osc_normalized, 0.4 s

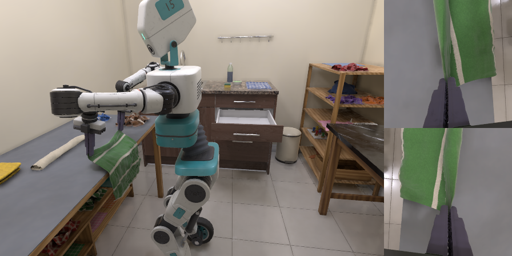R 436 -166 872, 18 -1 -98, 98 -1 18, 3. L 438 162 872, 18 -1 -98, -98 1 -18, 3. Base. Camera -192 1058 1351, 14 -93 -35, -99 -15 -2

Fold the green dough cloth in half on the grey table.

[0.439, -0.002, 0.016, -0.004, -0.067, 0.005, 1.00, 0.434, -0.001, 0.014, 0.003, -0.064, 0.012, 1.00, 0.000, 0.000, 0.000]
